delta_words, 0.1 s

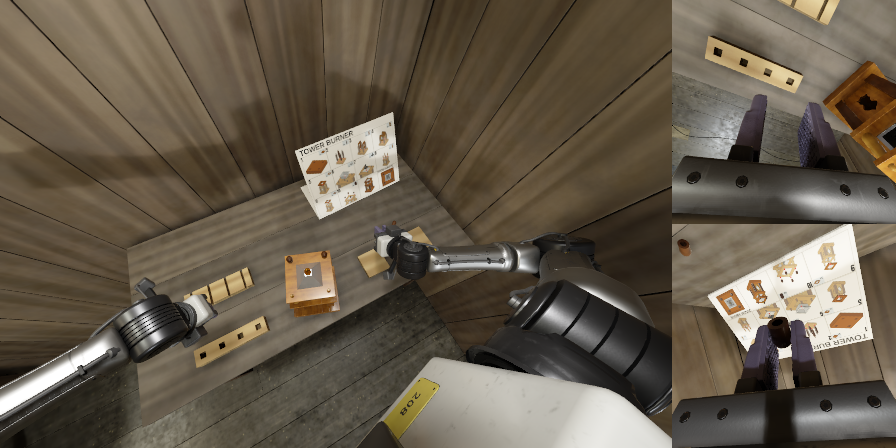R 144 646 301, -26 63 73, -96 -13 -23, 15. L -308 553 44, -13 98 16, 77 0 64, 32. Base. Head -40 63. Camera 1645, 0 89 46, 100 0 0

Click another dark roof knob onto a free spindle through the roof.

R left 29 up 20 near 34 tipaway 9 ccw 3 tipleft 2 close 15 L right 0 B500500500 E500500
